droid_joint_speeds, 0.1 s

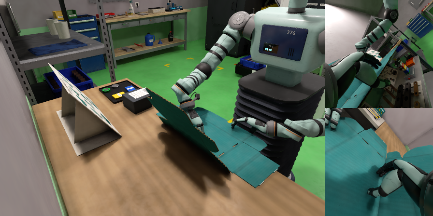R joints 47 16 -24 70 85 -87 -25, 540 -40 816, 1 4 -100, 21 98 4, 47, tips 12 9 104, 17 68 106, 3 68 106. L joints -3 21 -24 110 93 -43 -59, 358 38 800, 31 -59 -75, -35 66 -66, 45, tips 14 -10 105, 18 -68 105, 4 -68 105. Torso joints 253. Base. Camera 1024 427 1355, -48 -71 -52, -81 58 -4

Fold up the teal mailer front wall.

[0.00, 0.00, 0.00, 0.00, 0.00, 0.00, 0.00, 0.44, 0.000, 0.000, 0.000, 0.000, 0.000, 0.000, 0.000, 0.000, 0.000, 0.00, 0.00, 0.00, -0.01, 0.04, 0.00, -0.02, 0.44, -0.010, -0.007, 0.002, 0.000, 0.000, 0.000, 0.000, 0.000, 0.000, 0.000, 0.000, 0.000, 0.00]
